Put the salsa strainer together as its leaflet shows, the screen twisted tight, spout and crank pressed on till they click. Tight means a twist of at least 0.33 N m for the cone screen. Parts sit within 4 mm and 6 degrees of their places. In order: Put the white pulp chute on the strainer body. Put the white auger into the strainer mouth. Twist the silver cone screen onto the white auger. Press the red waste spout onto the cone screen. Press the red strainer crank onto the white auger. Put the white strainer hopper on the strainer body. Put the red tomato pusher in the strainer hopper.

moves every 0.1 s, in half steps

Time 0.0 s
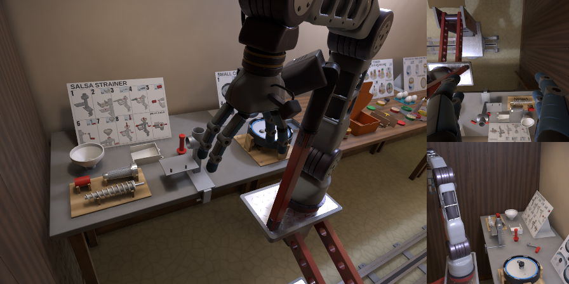C534 R518565344500600501410500456126t518426647i518574647m482574647r482426647e585520408

hold
B500502506
B500507520
B500514538
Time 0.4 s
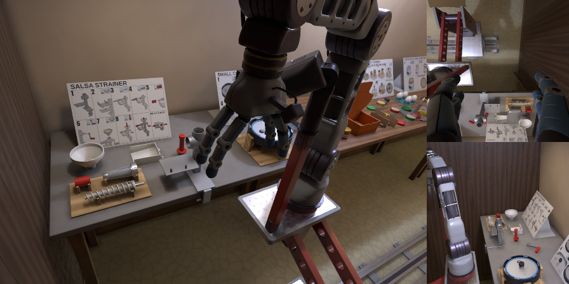C534 R518565339500600501412500453126t518426647i518574647m482574647r482426647e583520406

B500520553
B501523561
B503522561
B503519554
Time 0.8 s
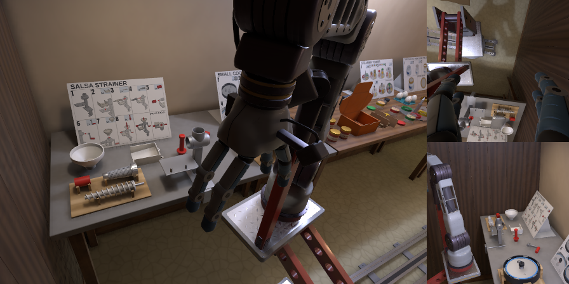C534 R514565319500600501420500440126t518426647i518574647m482574647r482426647e568520394

B502514540
B502508522
hold
hold
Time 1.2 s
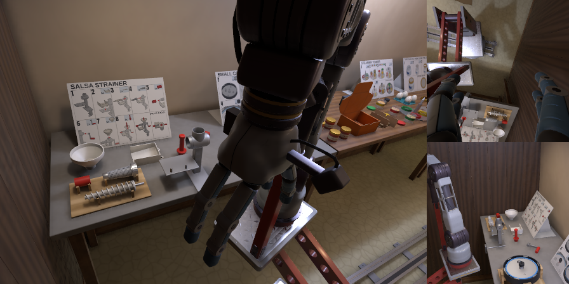C534 R514565308500600501425500434126t518426647i518574647m482574647r482426647e562520387

hold
hold
hold
R492510520t500502500i500498500m500498500r500502500
R485520544500502500500t500505500i500495500m500495500r500505500
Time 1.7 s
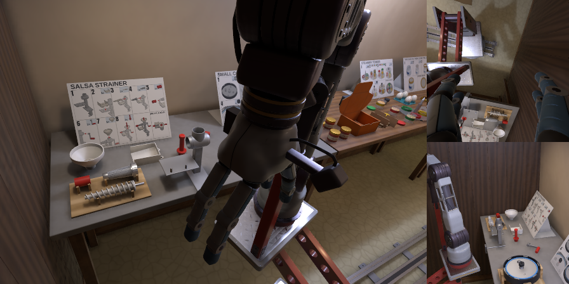C534 R514566310500600501425500434126t518427647i518573647m482573647r482427647e563520389

R477530567500504500500t500509500i500492500m500492500r500508500
R472540579500504500500t500510500i500490500m500490500r500510500
R467546588500504500500t500510500i500489500m500489500r500511500
R466548590500504500500t500507500i500489500m500489500r500511500
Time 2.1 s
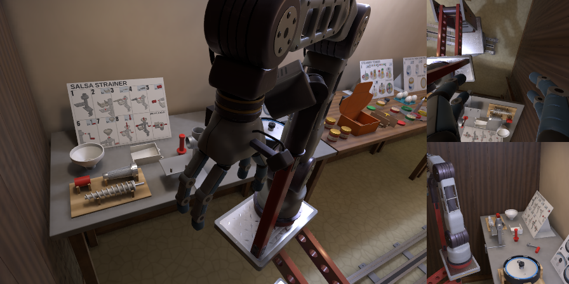C534 R508574326500600500423501436108t518438647i518562647m482562647r482438647e567519399

R466548593501504502500t500506500i500489500m500489500r500511500
R466548593501504502500t500505500i500489500m500489500r500511500
R466548593501506502500t500506500i500489500m500489500r500511500
R466550593t500507500i500489500m500489500r500511500
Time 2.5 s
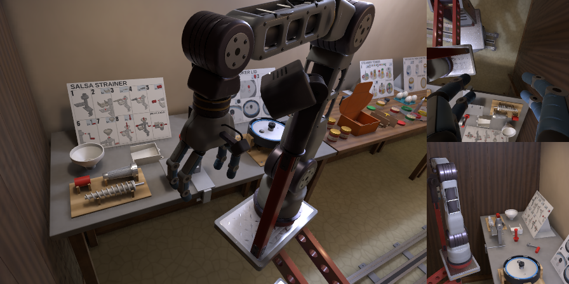C534 R501584346500600500421500439087t518445647i518549647m482549647r482451647e573518406

R466548593501504502500t500508500i500489500m500489500r500511500
R466548593501504502500t500508500i500489500m500489500r500511500
R466548593503506501500t500509500i500488500m500488500r500512500
R466550593t500509500i500488500m500488500r500512500
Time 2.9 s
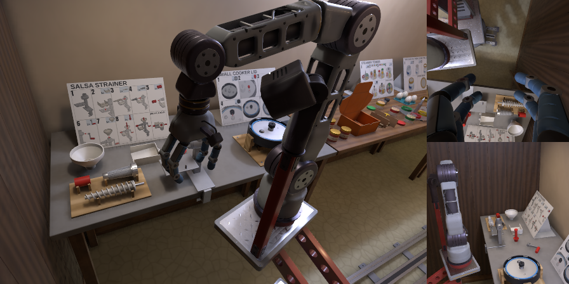C534 R494594363500600500419500441068t518454647i518538647m482538647r482462647e576518408

R466550593500504500500t500508500i500488500m500488500r500512500
R466548593501504502500t500509500i500488500m500488500r500512500
R465548591503506501500t500510500i500494500m500494500r500506500
R465550591t500511500i500495500m500495500r500505500
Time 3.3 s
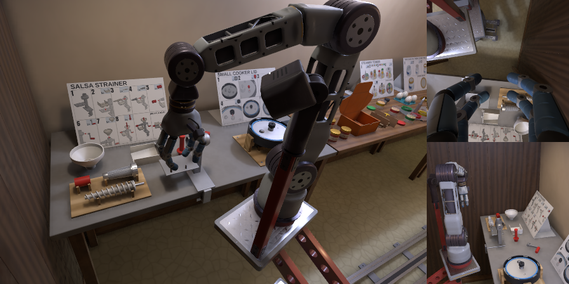C534 R486606385500600500417500444041t518466647i518523647m482523647r482477647e575518407

R464550594501504502500t500511500
R466548593501504502500t500504499i500493498m500493498r500507498
R464548594503506501500t500514495i500478491m500478491r500522491
R464550594t500503500i500501500m500501500r500499500
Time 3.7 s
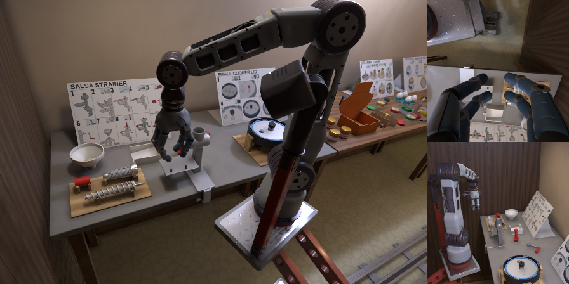C534 R479616405500600500415500447022t518477646i518516645m482516645r482485645e566518406

R466550593503504501500t500507498i500494498m500494498r500506498
R466550593501504502500t500497502i500512504m500512504r500488504
R464550594501506502500t500498501
R464550594
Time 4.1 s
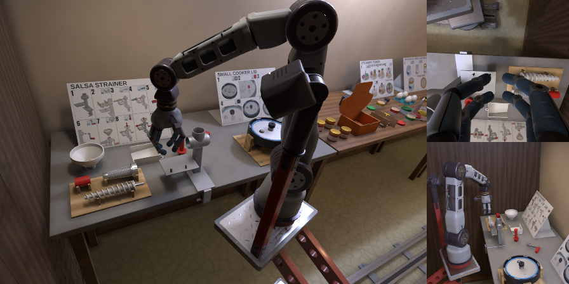C534 R472627425500600499414500450021t518480646i518517646m482517646r482483646e554520410

R463550592502504499500
R464550594502504499500
R464550594503504501500
R466550593503504501500
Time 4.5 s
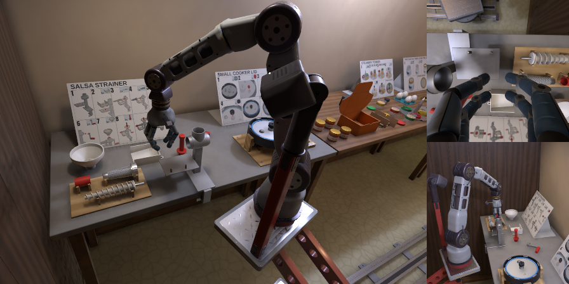C534 R465636442501600499412500452025t518479646i518521646m482521646r482479646e539524418

R465550591503506501500
R466550593
R466548590501504502500
R468546585500504500500
